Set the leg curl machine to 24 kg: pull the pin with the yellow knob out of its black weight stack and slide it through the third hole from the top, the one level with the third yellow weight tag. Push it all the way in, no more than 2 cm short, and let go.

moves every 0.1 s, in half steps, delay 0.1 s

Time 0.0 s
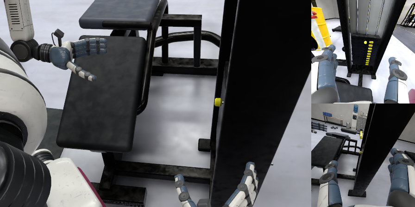C551 R518652319517519597595471489126t500425645i523574647m500574647r477574647e450619212 L440675436598519488488499401126t500576645i523426647m500426647r477426647e384592476

hold
Lr500498499
Lr500490495
Lr500486493
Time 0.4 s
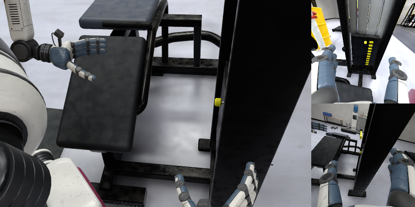C551 R518652319517519597595471489126t500425645i523574647m500574647r477574647e450619212 L440675436598519488488499401126t500576645i523426647m500426647r477425646e384592476

Lr500480489
Lr500485491
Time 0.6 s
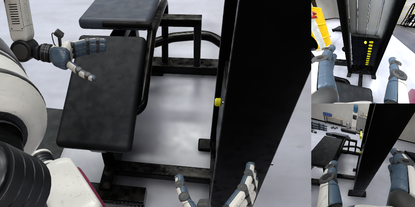C551 R518652319517519597595471489126t500425645i523574647m500574647r477574647e450619212 L440675436598519488488499401126t500576645i523426647m500426647r477415641e384592476

Lr500487491
Lr500491493
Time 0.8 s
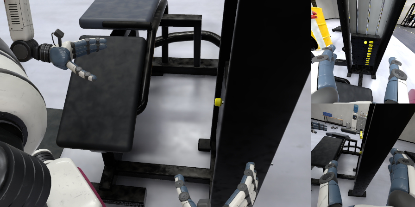C551 R518652319517519597595471489126t500425645i523574647m500574647r477574647e450619212 L440675436598519488488499401126t500576645i523426647m500426647r477405635e384592476

hold
Lt500499500i500501500m500501500
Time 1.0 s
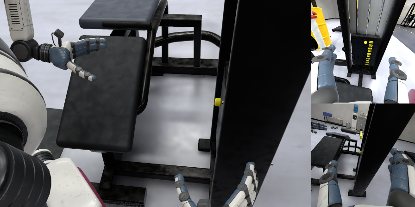C551 R518652319517519597595471489126t500425645i523574647m500574647r477574647e450619212 L440675436598519488488499401126t500576645i523426647m500426647r477399630e384592476

L513504497t500491500i500509500m500509500
L534510493500500498500t500488500i500512500m500512500
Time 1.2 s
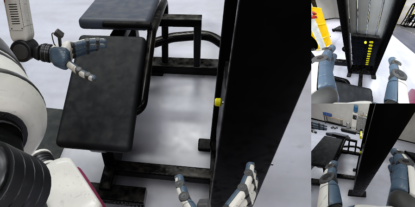C551 R518652319517519597595471489126t500425645i523574647m500574647r477574647e450619212 L440675436598519488488499401126t500575645i523427647m500427647r477398630e384592476

L562518486499500496500t500489500i500511500m500511500
L586524479499500494500t500491500i500511500m500511500
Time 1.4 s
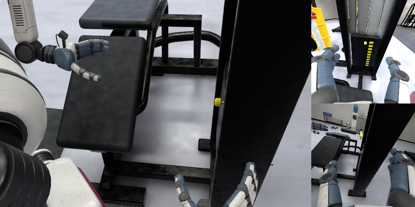C551 R518652319517519597595471489126t500425645i523574647m500574647r477574647e450619212 L444676435598518488488499401113t500566645i523436647m500436647r477398630e386593476

L599526476499502494500t500493500i500511500m500511500
L603528476499502494500t500494500i500511500m500511500
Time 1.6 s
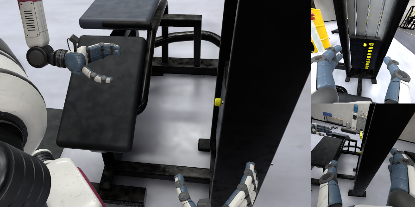C551 R518652319517519597595471489126t500425645i523574647m500574647r477574647e450619212 L454679433598515488488499401102t500562646i523442647m500442647r477398630e392597475

L605528477499500494500t500494500i500511500m500511500
L605528477499500494500t500493499i500511500m500511500
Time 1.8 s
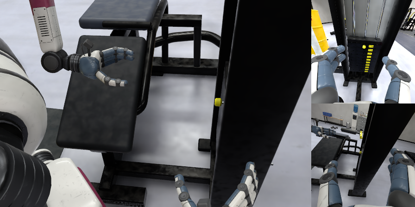C551 R518652319517519597595471489126t500425645i523574647m500574647r477574647e450619212 L465681430598512487487499401092t500558646i523449647m500449647r477398630e399602473

L590524478501500496500t500492499i500511500m500511500
L569520482500500498500t500491499i500511500m500511500
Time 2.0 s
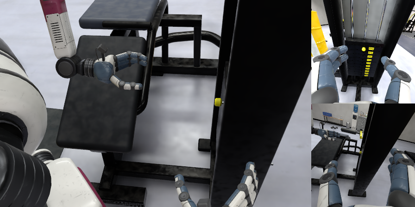C551 R518652319517519597595471489126t500425645i523574647m500574647r477574647e450619212 L476684428599510487487499401081t500554645i523456647m500456647r477398630e405606469

L543512490500500498500t500491500i500505500m500505500
L519504496t500490500i500505500m500505500
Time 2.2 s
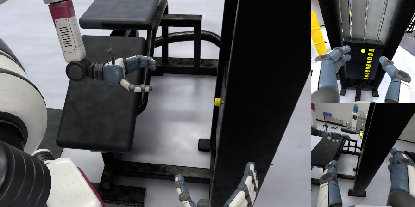C551 R518652319517519597595471489126t500425645i523574647m500574647r477574647e450619212 L482686426599509487487499401070t500550645i523462647m500462647r477398630e410609467

Lt500490500
Lt500490500
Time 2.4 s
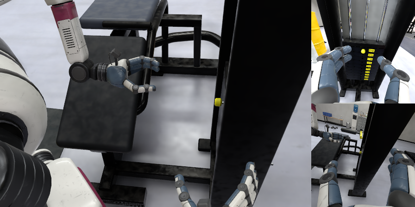C551 R518652319517519597595471489126t500425645i523574647m500574647r477574647e450619212 L484686426599509487487500401063t500545645i523464647m500464647r477398630e411610466

Lt500497499i500505499m500505499r500499499
R500504500 L500504500t500497500i500501500m500501500
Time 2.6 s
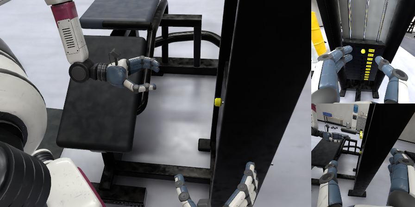C551 R518652319517519597595471489126t500425645i523574647m500574647r477574647e450619212 L484686426599509487487500401057t500539645i523465647m500465647r477398630e412610466

R500516500500500502500e505498503 L498520500500500502500t500494499i500505499m500505499e505520505
R500536500497500504500e509502506 L496542499497500504500t500497500i500498500m500498500r500498498e509544516
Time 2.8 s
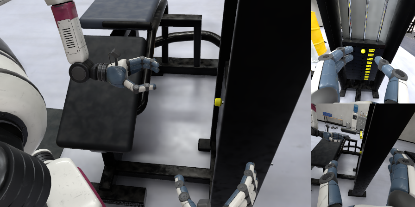C551 R518652319517519597595471489126t500425645i523574647m500574647r477574647e450619212 L484687426599509487487500401054t500538645i523467647m500467647r477399631e412610466

R502552502e508514512 L496558499i500498500m500498500e509564526
R502556502e505524513 L500558500e508568528
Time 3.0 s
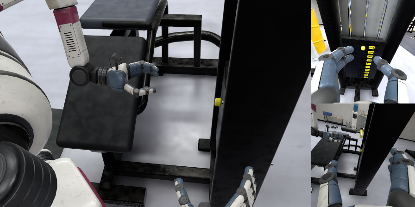C551 R518658319517521596596473489126t500425645i523574647m500574647r477574647e451619213 L483693425599511487487498401051t500536645i523468646m500468646r477399631e413614467

R500550500e501526515 L500548500e509562526
R500542500e497526514 L500540500e509556524
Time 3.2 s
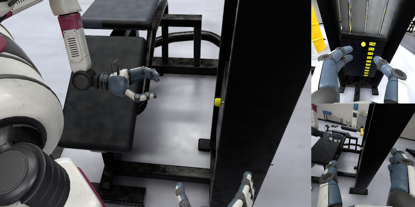C551 R518664319517521596596473489126t500425645i523574647m500574647r477574647e452621214 L483699425599511487487498401053t500536645i523466646m500466646r477399631e413622470

R500534500e495524513 L502534500e507550526
R500522500503500496500e491518512 L504518503501500496500e503540527
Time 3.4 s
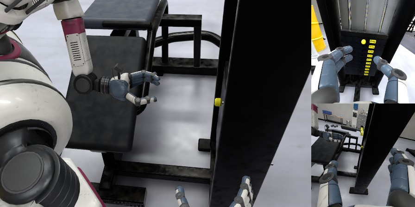C551 R518668319517521596596473489126t500425645i523574647m500574647r477574647e452624216 L483703425599511487487498401053t500536645i523466646m500466646r477399631e415628472

R498506500e492510509 L504500503503500496500e498520520
Re495502503 L504492503
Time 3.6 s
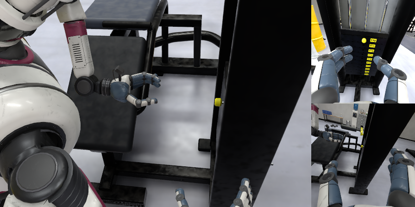C551 R518670319517520596595472489126t500425645i523574647m500574647r477574647e451626217 L483705426599510487487499401053t500536645i523466646m500466646r477399631e415632475

L500494500500500498500
hold
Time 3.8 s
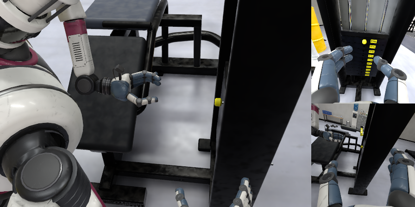C551 R518669319517519597595471489126t500425645i523574647m500574647r477574647e451626218 L484703426599509487487500401053t500536645i523466646m500466646r477399631e415632477

hold
hold
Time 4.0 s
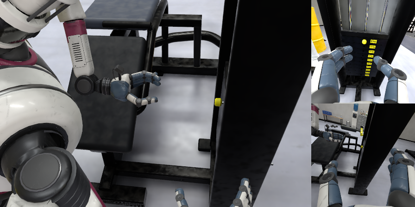C551 R518669319517519597595471489126t500425645i523574647m500574647r477574647e451626217 L484704426599509487487500401053t500536645i523466646m500466646r477399631e414633477

R500500500 L520506494
L543512490500500498500
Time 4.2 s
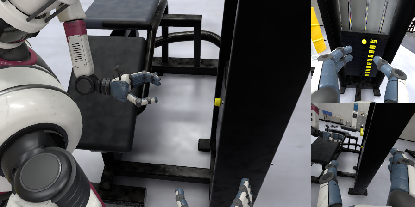C551 R518669319517519597595471489126t500425645i523574647m500574647r477574647e451626217 L484704426599509487487500401053t500536645i523466646m500466646r477399631e414633477

L566520485499500496500
R500500500 L583524482499500494500
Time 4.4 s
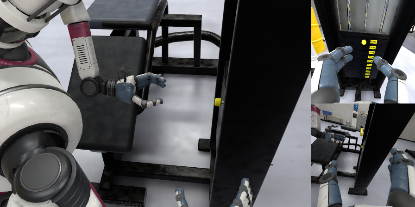C551 R518669319517519597595471489126t500425645i523574647m500574647r477574647e451626217 L489705424599508487487500401053t500536645i523466646m500466646r477399631e417634475

L592526480499502494500
L592524480
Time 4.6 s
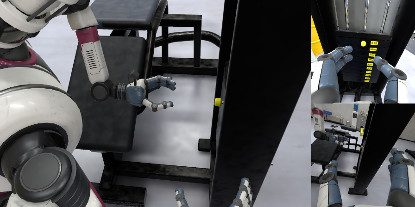C551 R518669319517519597595471489126t500425645i523574647m500574647r477574647e451626217 L499708422599505486486500401053t500536645i523466646m500466646r477399631e422638471

L583522482501500496500
L574520487501500496500
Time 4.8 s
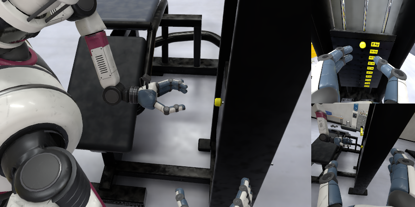C551 R518669319517519597595471489126t500425645i523574647m500574647r477574647e451626217 L508710420599503485485500401053t500536645i523466646m500466646r477399631e427641467

L561516490499500496500
L551512492
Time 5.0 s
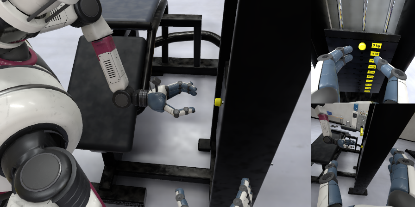C551 R518669319517519597595471489126t500425645i523574647m500574647r477574647e451626217 L516712419599501485485500401053t500536645i523466646m500466646r477399631e431644463

L538510494
L526508495
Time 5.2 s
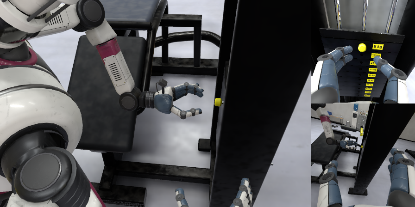C551 R518669319517519597595471489126t500425645i523574647m500574647r477574647e451626217 L521713418599500485485500401053t500536645i523466646m500466646r477399631e434646459

L515504497500500500500
L506502499
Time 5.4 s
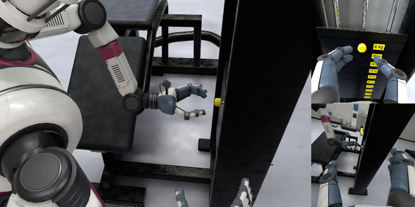C551 R518669319517519597595471489126t500425645i523574647m500574647r477574647e451626217 L523714418599500485485500401053t500536645i523466646m500466646r477399631e435647458

hold
hold
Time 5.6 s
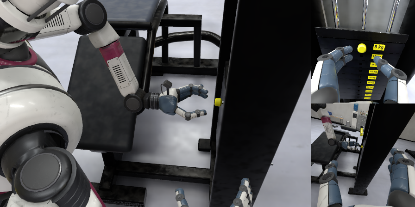C551 R518669319517519597595471489126t500425645i523574647m500574647r477574647e451626217 L524714418599500485485500401053t500536645i523466646m500466646r477399631e435647457

L500500500
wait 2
L515500499t500495500i500505500m500505500r500498498
L529500498
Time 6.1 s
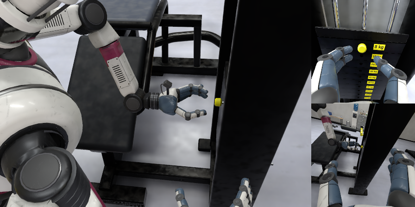C551 R518669319517519597595471489126t500425645i523574647m500574647r477574647e451626217 L524714418599500485485500401053t500536645i523466646m500466646r477399631e435647457

L537498497i500505500m500505500
L537498497t500495500i500505500m500505500r500498498
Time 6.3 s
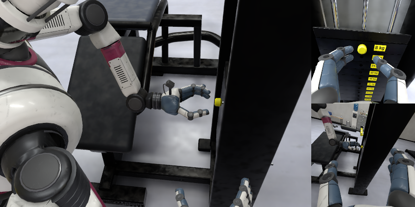C551 R518669319517519597595471489126t500425645i523574647m500574647r477574647e451626217 L526714417599500485485500401047t500533645i523469647m500469647r477399631e436648456

L533500497500498500500t500497500i500503500m500503500
L527500497t500489497i500508498m500508498r500501501
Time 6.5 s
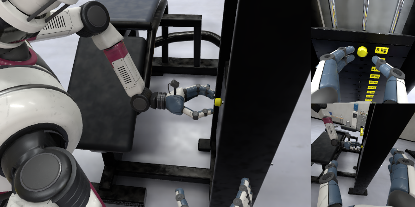C551 R518669319517519597595471489126t500425645i523574647m500574647r477574647e451626217 L531714417599500485485500401043t500531645i523471647m500471647r477400631e438648454

L521500498t500495500i500505500m500505500r500498498
L515500499t500496501
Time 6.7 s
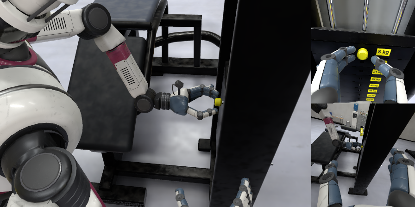C551 R518669319517519597595471489126t500425645i523574647m500574647r477574647e451626217 L533714417599500486486500401037t500528644i523474646m500474646r477400632e439649452

Lt500498501i500503501m500503501r500497497
Lt500496501i500504501m500504501
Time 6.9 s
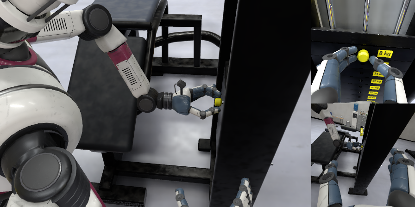C551 R518669319517519597595471489126t500425645i523574647m500574647r477574647e451626217 L535714417599500486486500401030t500525644i523477646m500477646r477400632e440649451

Lt500495500i500505500m500505500
Lt500495500i500505500m500505500
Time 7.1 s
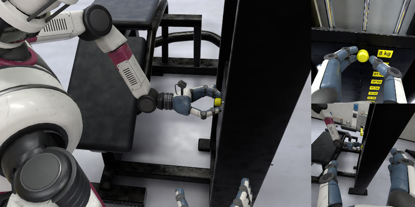C551 R518669319517519597595471489126t500425645i523574647m500574647r477574647e451626217 L535714416599500486486500401027t500523645i523479647m500479647r477401632e440649451

Lt500495500i500506500m500506500
Lt500499500i500505500m500501500
